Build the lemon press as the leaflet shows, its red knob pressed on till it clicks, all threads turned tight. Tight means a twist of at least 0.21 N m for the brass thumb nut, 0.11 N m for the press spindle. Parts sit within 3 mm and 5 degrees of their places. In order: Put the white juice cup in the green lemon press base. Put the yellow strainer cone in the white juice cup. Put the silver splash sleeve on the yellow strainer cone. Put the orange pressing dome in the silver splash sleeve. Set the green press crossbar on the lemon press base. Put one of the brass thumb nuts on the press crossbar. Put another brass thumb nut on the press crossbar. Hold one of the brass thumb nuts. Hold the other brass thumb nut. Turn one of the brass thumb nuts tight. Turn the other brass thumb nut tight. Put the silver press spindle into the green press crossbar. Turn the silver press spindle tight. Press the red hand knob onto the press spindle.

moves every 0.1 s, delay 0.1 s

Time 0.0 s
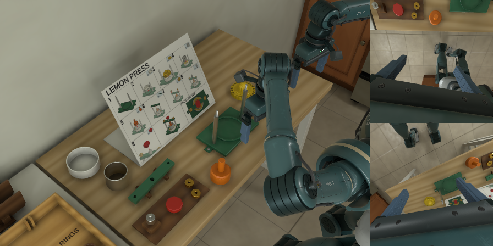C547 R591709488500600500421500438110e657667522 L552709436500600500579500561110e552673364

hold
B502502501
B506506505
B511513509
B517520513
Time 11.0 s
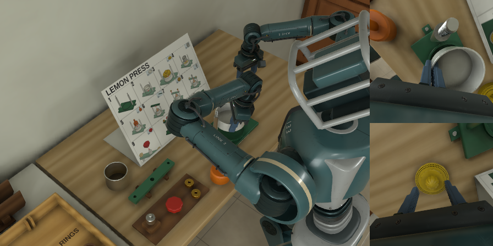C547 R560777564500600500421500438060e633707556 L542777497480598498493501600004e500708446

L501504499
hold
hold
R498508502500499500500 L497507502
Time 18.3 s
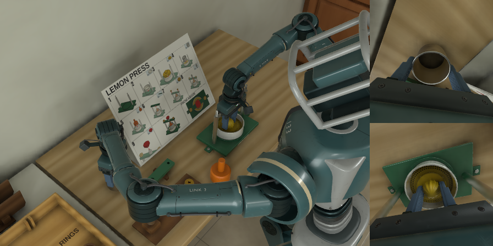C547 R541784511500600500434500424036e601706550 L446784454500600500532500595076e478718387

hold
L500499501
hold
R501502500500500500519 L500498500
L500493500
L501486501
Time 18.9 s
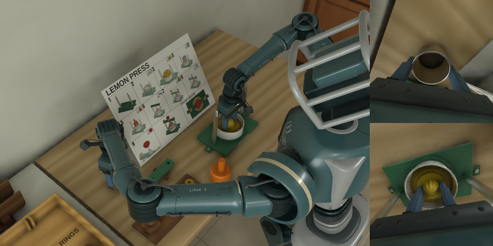C547 R541784511500600501434500424038e601706550 L446783454500600500532500595076e478718387

L506474504
R500499500 L512464507
R500493500 L522461514e501481502
R500486500 L532465519
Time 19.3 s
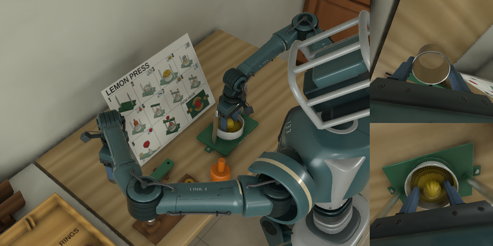C547 R541785511500600500434500424055e601706550 L448776455500600500532500595076e478714387

R501479500 L539470524
R500473502e506483499 L540474527
R496471509 L540478531
R493472517499501500500 L538481533
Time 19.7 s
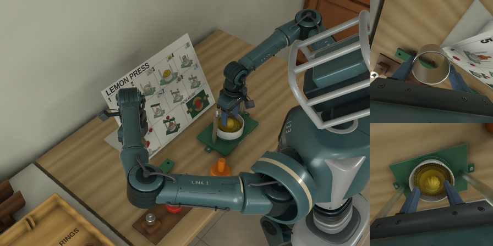C547 R541776511500600501434500424055e602701550 L464760465500600500532500595076e478708392

R493472527499502500500 L538483536
R496472534500503500500 L537485537
R509473537500503500500 L536486538e509489537
R522476537500503500500 L536487538e512489539
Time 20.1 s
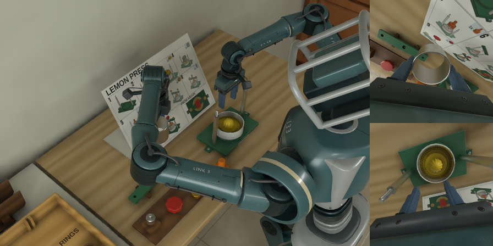C547 R538763522500600500432500426055e607697551 L481753481500600499532501595076e480704406

R531480537500503500500 L536488539e515490540
R535483535500503499500 L537489538
R538484533501503499500 L539492536
R539485531501503500500 L541494534
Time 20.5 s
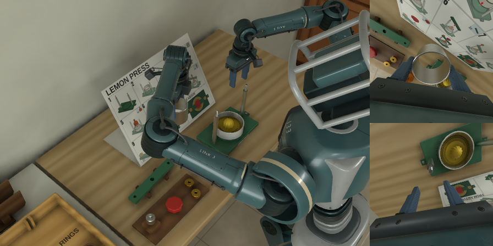C547 R550754538500600499429500429055e624696554 L496748497500600499532501595076e486700423

R540486531500503500500e543502498 L544498530
R541487532500503500500 L547503524
R541489531500503499500 L549511515
R541493531500503499500 L549517507
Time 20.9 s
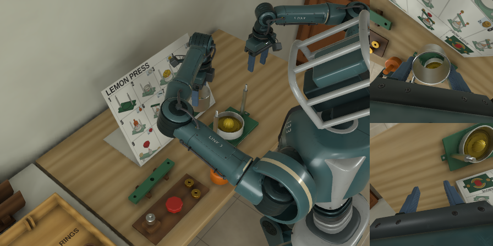C547 R568748552499600500426499433055e643698553 L516748510500600499532501595076e495699439

R541498530500503500500 L547523501
R540504526500503500500 L543525498500500499500
R529511519 L532524497
R516515511501501499500 L519521498
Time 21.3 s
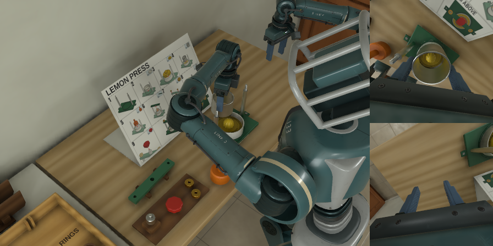C547 R586747565499600499423499436055e659704550 L536757512500600499532501595076e501702446

R506511505 L507512499
R502504501 L502503500
hold
hold
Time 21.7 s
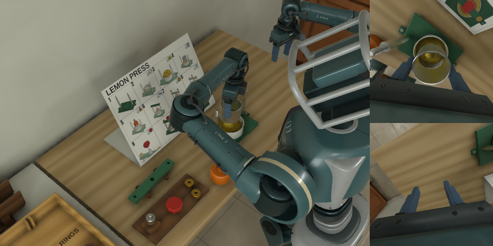C547 R590751568500600500423500437055e662707549 L541763511500600499532501595076e502705448

L499509499
L499518498
L500520498
L500517499
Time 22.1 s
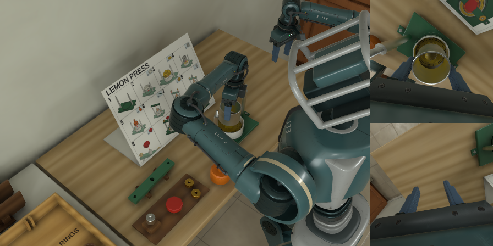C547 R590751568500600500423500437055e662707549 L541767511500600499532501595076e501707448

L500513500
L500510500
L500509499
L500507500
